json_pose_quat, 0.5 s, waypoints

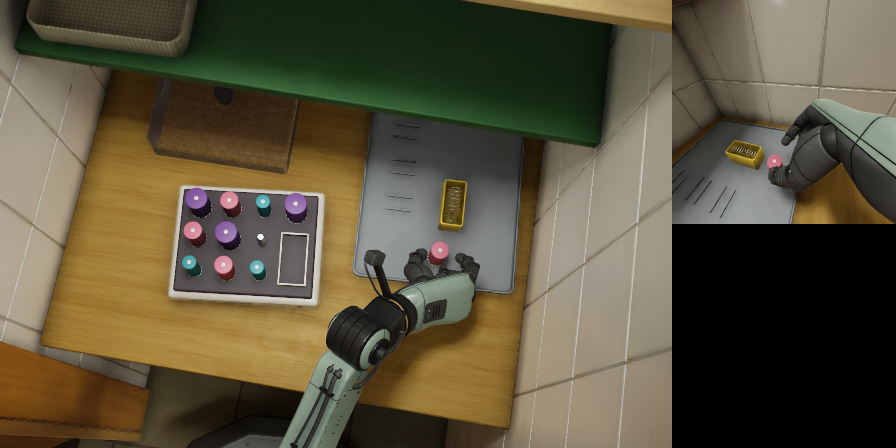R 603 24 948, 56 31 -77, 48 -88 0, 26, tips 19 25 149, 20 88 150, 8 52 89, -13 48 80. Base. Camera 261 -8 2273, 21 15 -97, 57 -82 0
{"arm": {"position": [0.603, 0.024, 0.948], "rotation": [0.086, -0.910, -0.234, -0.331], "gripper": 0.026, "thumb": [0.019, 0.025, 0.149], "index": [0.020, 0.088, 0.150], "middle": [0.008, 0.052, 0.089], "ring": [-0.013, 0.048, 0.080]}, "base": [0.000, 0.000, 0.000]}

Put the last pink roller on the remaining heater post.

{"arm": {"position": [0.612, 0.029, 0.923], "rotation": [0.086, -0.910, -0.234, -0.330], "gripper": 0.027, "middle": [0.008, 0.052, 0.090]}}
